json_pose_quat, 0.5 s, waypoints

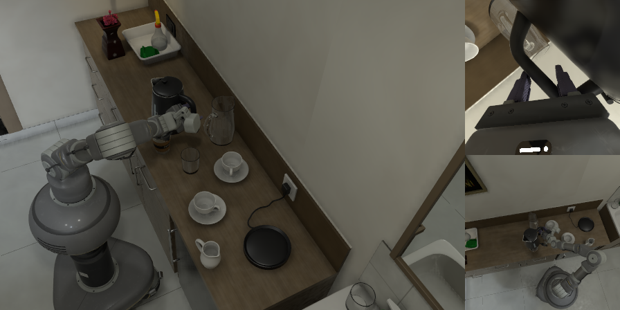R 443 -328 272, 88 -31 -36, 47 72 51, 51. Camera -773 -796 1530, 63 16 -76, 30 -95 6
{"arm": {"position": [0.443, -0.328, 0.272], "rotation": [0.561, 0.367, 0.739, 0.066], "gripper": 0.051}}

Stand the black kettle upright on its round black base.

{"arm": {"position": [0.266, -0.477, 0.284], "rotation": [0.556, 0.549, 0.620, -0.067], "gripper": 0.045}}
